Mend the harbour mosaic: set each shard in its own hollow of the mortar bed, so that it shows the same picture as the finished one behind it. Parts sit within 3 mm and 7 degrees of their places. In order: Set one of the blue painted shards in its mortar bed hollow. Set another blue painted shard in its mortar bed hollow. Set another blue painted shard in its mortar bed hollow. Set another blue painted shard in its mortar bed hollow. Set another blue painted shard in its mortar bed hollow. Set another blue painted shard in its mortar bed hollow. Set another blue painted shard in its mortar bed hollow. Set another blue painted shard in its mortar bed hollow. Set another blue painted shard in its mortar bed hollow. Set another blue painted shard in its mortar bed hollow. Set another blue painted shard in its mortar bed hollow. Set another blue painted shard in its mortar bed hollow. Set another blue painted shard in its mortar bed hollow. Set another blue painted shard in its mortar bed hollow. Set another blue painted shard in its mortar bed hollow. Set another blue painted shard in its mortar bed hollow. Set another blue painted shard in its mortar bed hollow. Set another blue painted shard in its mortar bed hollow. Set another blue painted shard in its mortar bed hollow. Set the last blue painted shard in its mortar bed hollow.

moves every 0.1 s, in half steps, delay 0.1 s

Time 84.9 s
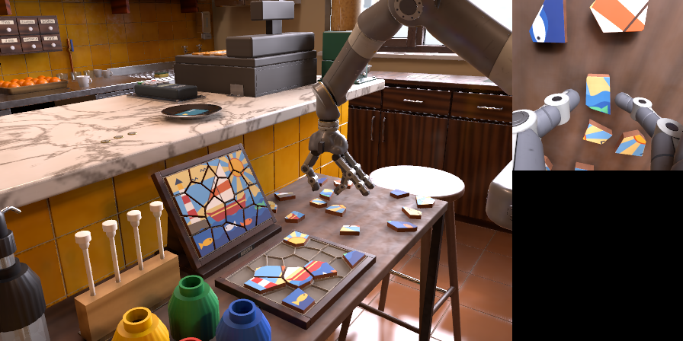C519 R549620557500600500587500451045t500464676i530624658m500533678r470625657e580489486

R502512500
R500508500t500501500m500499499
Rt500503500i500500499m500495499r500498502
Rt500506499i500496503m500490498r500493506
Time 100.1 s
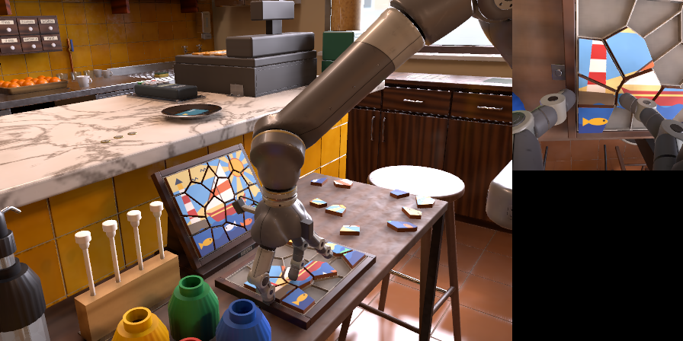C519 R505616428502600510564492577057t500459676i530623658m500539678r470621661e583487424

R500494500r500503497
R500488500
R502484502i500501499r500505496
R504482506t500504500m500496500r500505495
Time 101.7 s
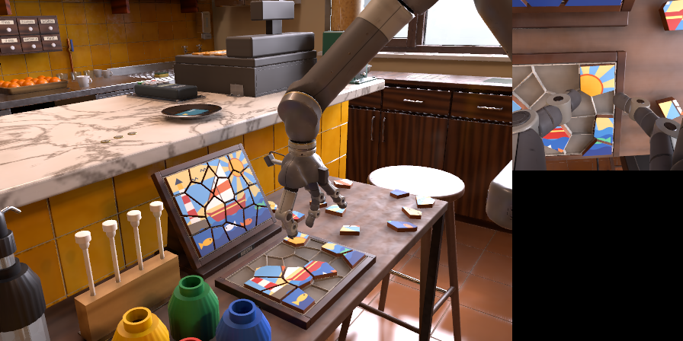C519 R522610481501600505570496571042t500466676i530621661m500531678r470624658e589474451

R537500627498506500500i500505496
R538504627498506502500
R538508627498504502500i500503497
R535510623498504500500
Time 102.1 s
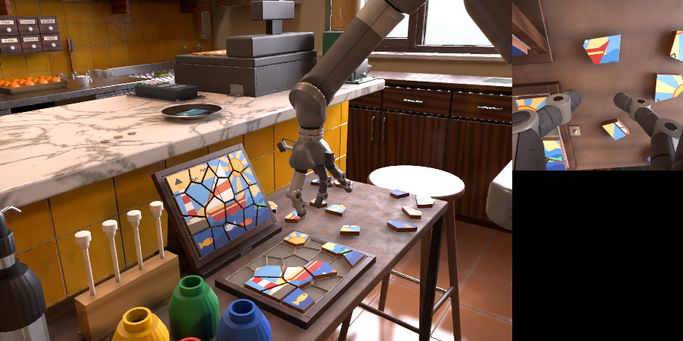C519 R530611509500600502573498568042t500466676i530623659m500532678r470624657e589474467

R530512607498506500500
R527514588i500501499
R521514566500504502500
R513510545
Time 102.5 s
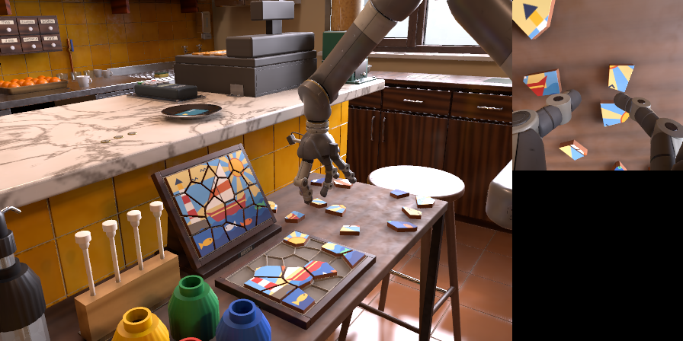C519 R538613533500600500575500566042t500466676i530624657m500532678r470624657e589478480

R506508523
R503506508
hold
hold
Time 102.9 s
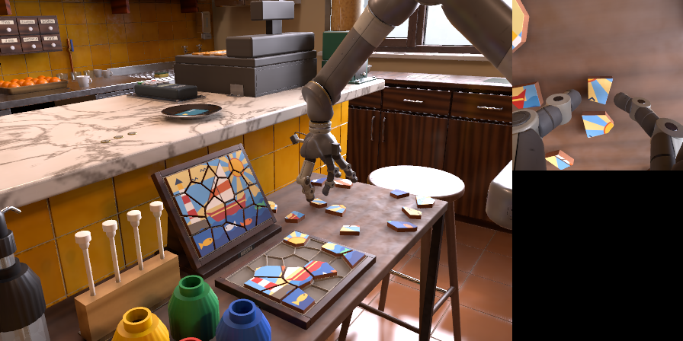C519 R540615539499600500576500565042t500466676i530625657m500532678r470624657e588480485

hold
R500504500
R500510500
R500514500
R500518500
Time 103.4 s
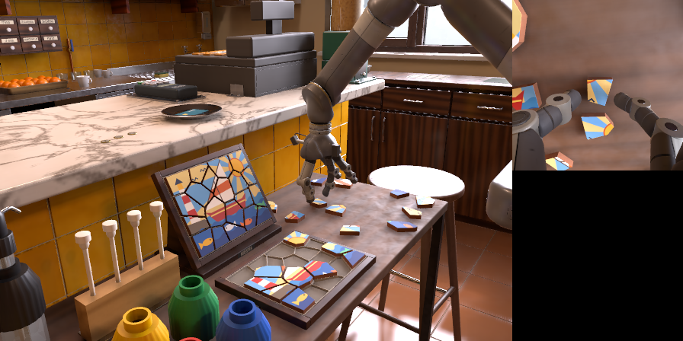C519 R540617539500600500576500565042t500466676i530625657m500532678r470624657e588480485

R500518500
R500516502t500504500m500496500
R500512500t500502500i500499501m500496499r500499501
R502508500t500505499i500495505m500492498r500495504
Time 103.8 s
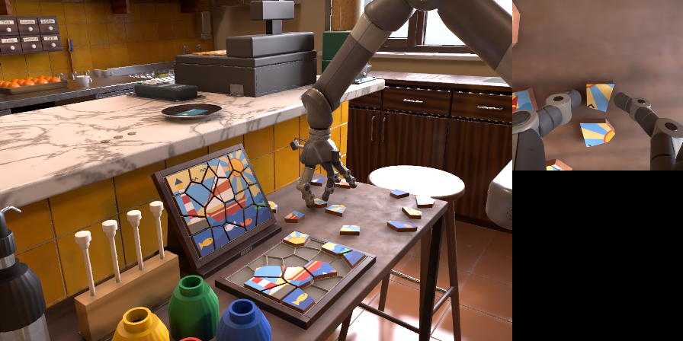C519 R540621540500600500576500565039t500468676i530624657m500530678r470624657e586482486

R502504500t500501500i500501500m500499500r500501500
Rt500503499i500499501m500496499r500499501
Rt500506499i500497502m500492498r500494505
R502502500500500498500i500492506
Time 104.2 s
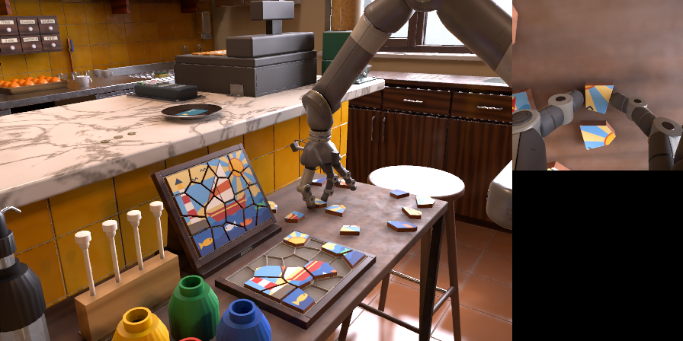C519 R540621539499600500576500565034t500469675i530623658m500527677r470623658e586482486

Rt500507499i500492506m500492498r500492506
Ri500494504m500492498r500492506
Rt500507498i500498502r500492505
Rr500492505
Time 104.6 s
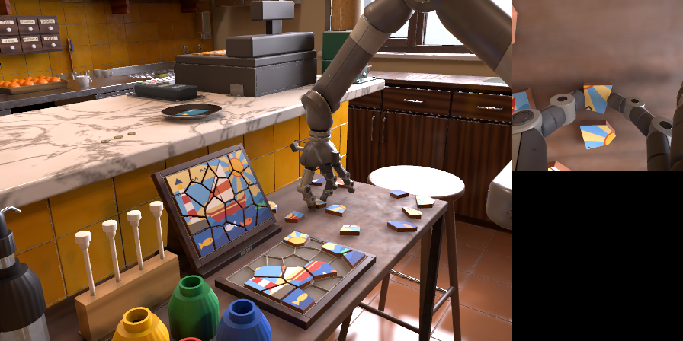C519 R540621539500600500576500565027t500472675i530609670m500523676r470614665e586483486

Ri500502499r500492505
Rm500492498r500492505
Rt500507499r500492505
Ri500499500r500493504
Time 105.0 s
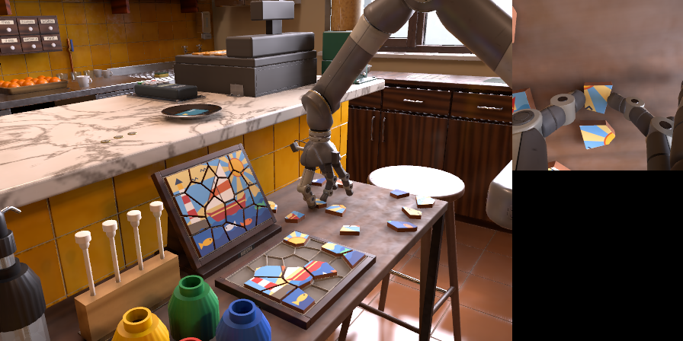C519 R540621539500600500576500565027t500472675i530609670m500523677r470604672e586483486

R500496500
R500484502
R500472500t500507498m500490497
R498464496t500506499i500505497m500492498r500499500
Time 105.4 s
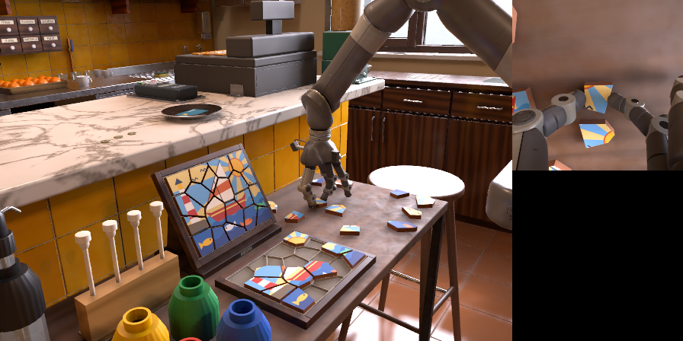C519 R540620540500600500576500565027t500473675i530603674m500523677r470598675e586482486

R497464484500498500500t500503499i500506496m500495499
R494468467500494498500i500509494m500496499r500503498
R490474443502490498500i500508494r500507496
R486484417502488498500t500503499i500508494r500508496
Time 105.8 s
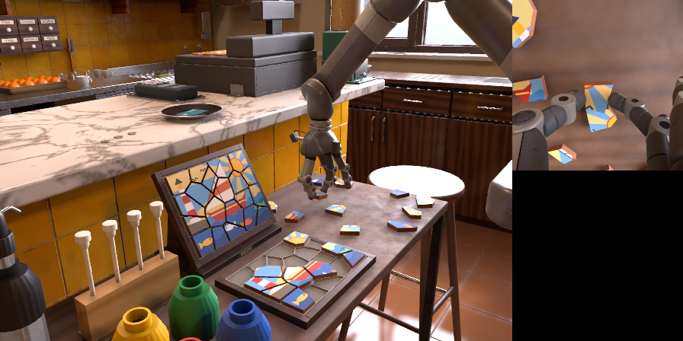C519 R539612535500600501574499567028t500472676i530606672m500524677r470598675e590476479

R482492392502486496500i500508495r500506497
R477498374504482496500
R478502364504480496500r500502498
R478504362502480496500
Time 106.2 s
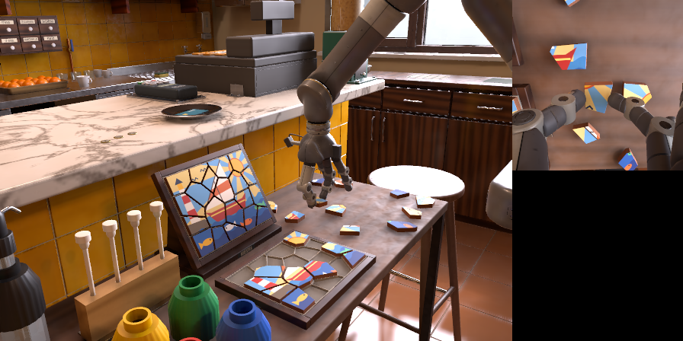C519 R534610510502600504565496576028t500472676i530612667m500524677r470605671e591472465

R480506370502482496500i500499501r500502499
R481508384502484496500
R485508407502486498500
R489508433502490498500i500502499
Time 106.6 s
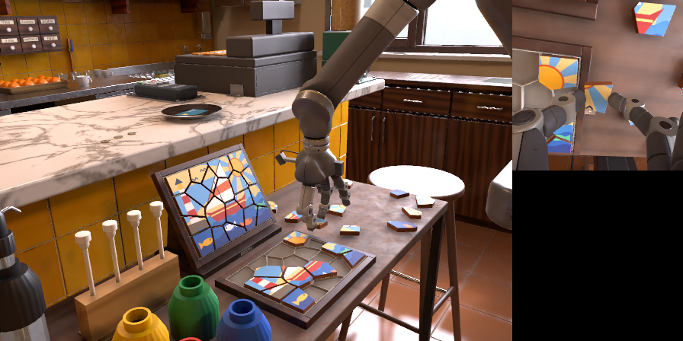C519 R530612483504600507555492583028t500472676i530613667m500524677r470607670e591472452

R493508459500494498500
R495506482
R498502494
hold
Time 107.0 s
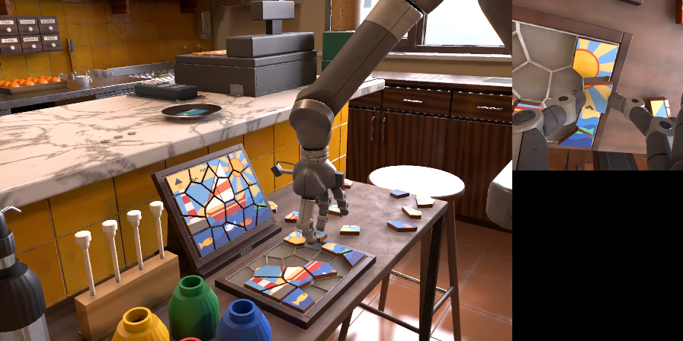C519 R529613475505600508551491585028t500472676i530613667m500524677r470607670e590473449

hold
hold
R502504502
R502508500500498502500
R500512500
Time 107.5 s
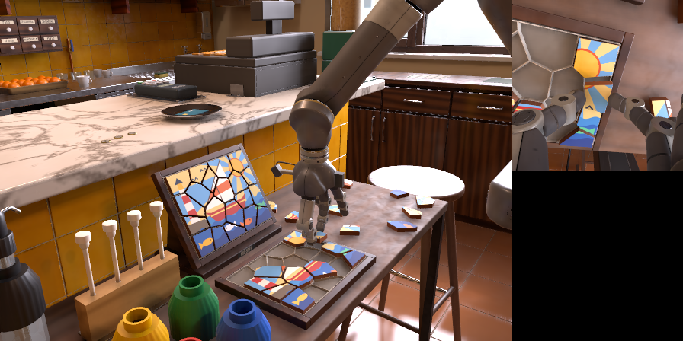C519 R529613475505600507551491585028t500472676i530613667m500524677r470607670e590473449

R500512500
R500512500
R500510500
R502508500
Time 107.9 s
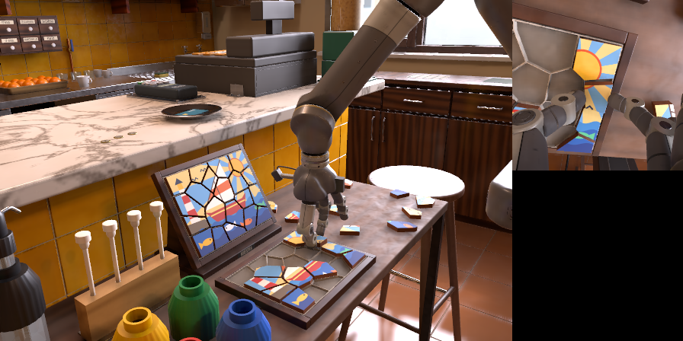C519 R529616475504600507550492586028t500472676i530613667m500524677r470607670e589474449

R502506500t500502499i500501499m500497499
Rt500501500i500501500m500499500
Rt500499500m500501500
Rt500498500i500501499m500502500
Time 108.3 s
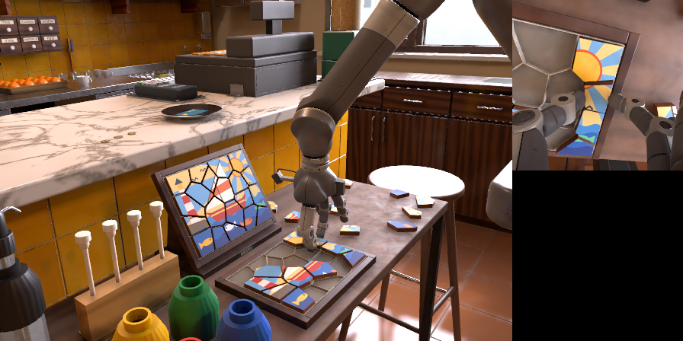C519 R529617475504600507551492586028t500472676i530612668m500524677r470607670e588474449

Rt500496500m500504500
Rt500496500i500499501
Rt500496500
Ri500500501
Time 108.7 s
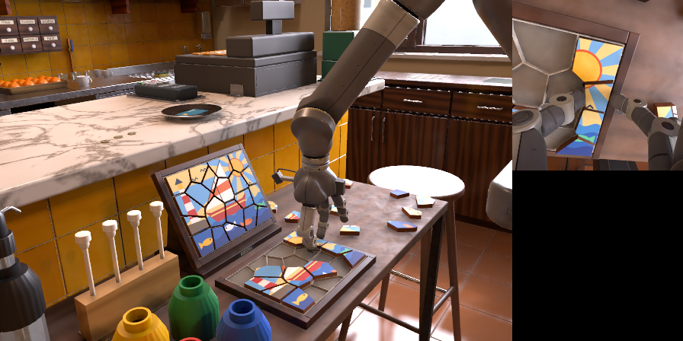C519 R529617475504600507551492586034t500470675i530613667m500528678r470607670e588474450

Rt500497500
Ri500501499
Ri500503498
hold
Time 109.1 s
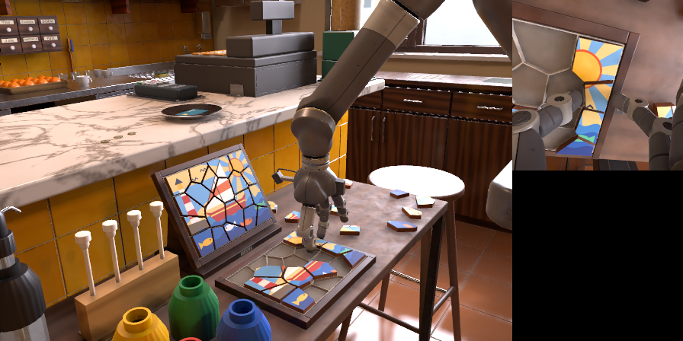C519 R529617475504600507551492586037t500468675i530609670m500528678r470607670e588474450

Rt500498501
R500498500
R500492500
R500484500t500501500i500503498m500501500r500503498
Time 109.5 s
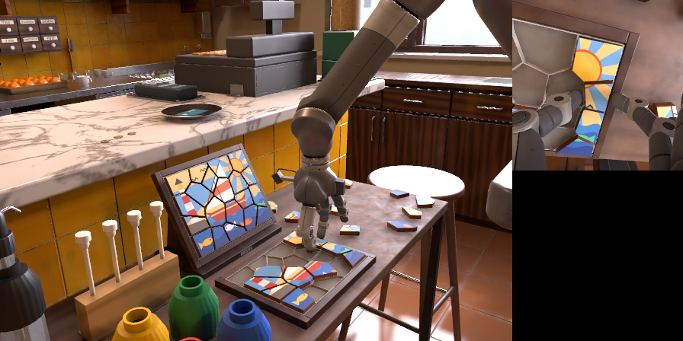C519 R529617475504600507551492586038t500466676i530612667m500528678r470607670e588474450

R500480502i500507494m500502500r500510493
R500478506t500497500m500506501r500513491
R498478520500498500500t500489500i500509492m500514501r500512491
R499482538500494500500t500487500i500509492m500514500r500508493
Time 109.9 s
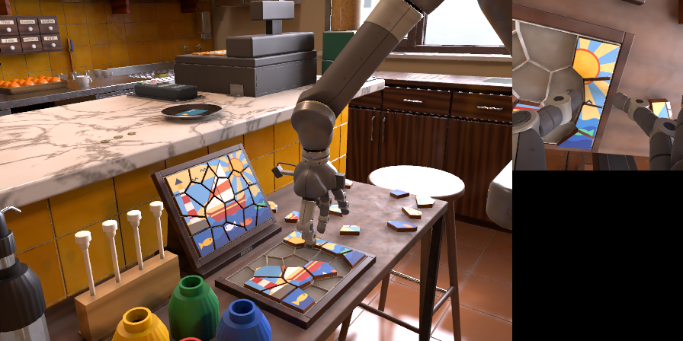C519 R529613475504600507551492586040t500466676i530615665m500530678r470616664e591472450

R497488562498492500500i500508493
R496492582496490502500i500507494r500505496
R492496604496486502500i500507494m500502500r500503497
R487498619498484502500
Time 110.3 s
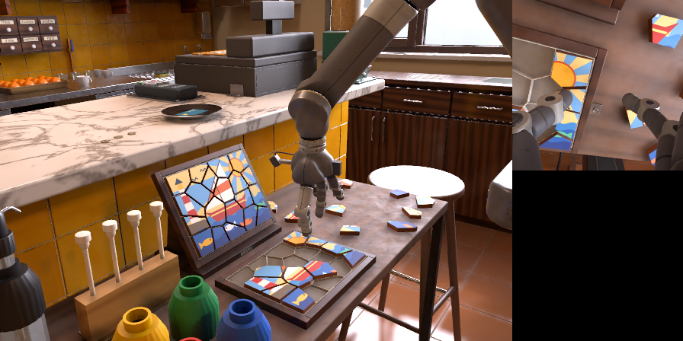C519 R528610488503600506545493589066t500454676i530619662m500543678r470619662e591472457

R478502627496482502500r500505496
R470506626496482502500r500503497
R457512623496484502500
R446516610498484502500r500505496
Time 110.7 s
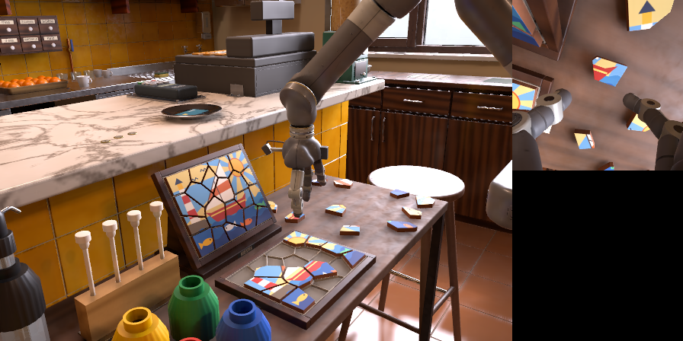C519 R524611515502600503533496594067t500454676i530624658m500544678r470620661e587477473

R437520586498486502500r500503497
R435518559498488502500
R443510532498492502500r500505496
R457504513500494502500r500503497
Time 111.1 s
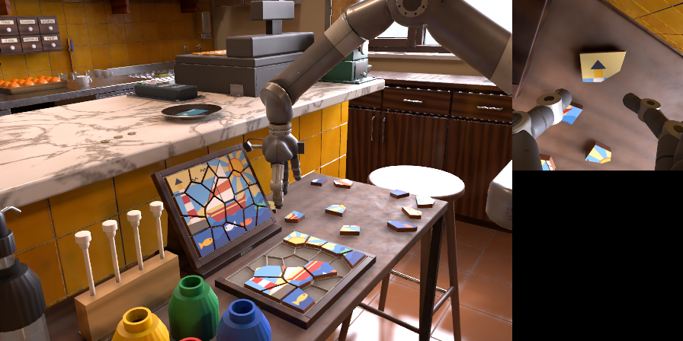C519 R511614535501600500522499597067t500454676i530624658m500544678r470618663e578492487

R476500502
R490502499500498502500r500505496
Rr500503497
hold
